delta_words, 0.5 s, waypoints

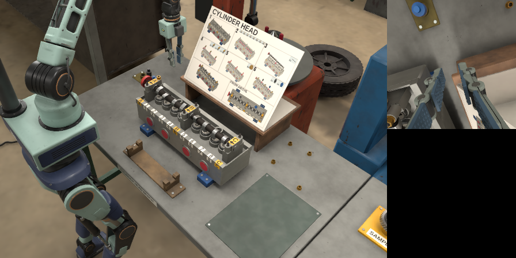R -72 928 1329, 5 100 -8, 77 1 64, 26. Base. Camera 1120, 0 71 70, 100 0 0

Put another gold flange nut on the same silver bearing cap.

R right 49 down 74 away 95 tipnear 1 ccw 34 tipright 4
